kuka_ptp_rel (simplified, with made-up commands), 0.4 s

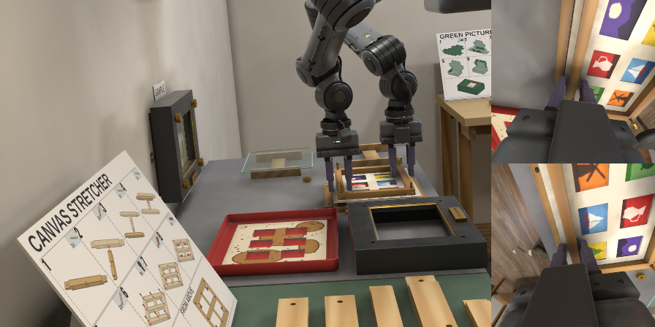R joints 69 -14 -120 99 -69 -24 114, 184 85 920, 0 0 -100, 100 1 0, 30. L joints 73 37 -115 111 -60 -25 70, 335 175 920, 0 0 -100, -100 0 0, 30. Torso joints 595. Base. Camera 361 1790 1349, 11 -97 -22, -99 -9 -10

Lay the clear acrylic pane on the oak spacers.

R: PTP_REL {A1 3.76, A2 1.96, A3 4.40, A4 6.39, A5 -4.53, A6 1.88, A7 4.05}
L: PTP_REL {A1 3.61, A2 0.99, A3 2.49, A4 4.87, A5 -5.28, A6 2.17, A7 4.64}
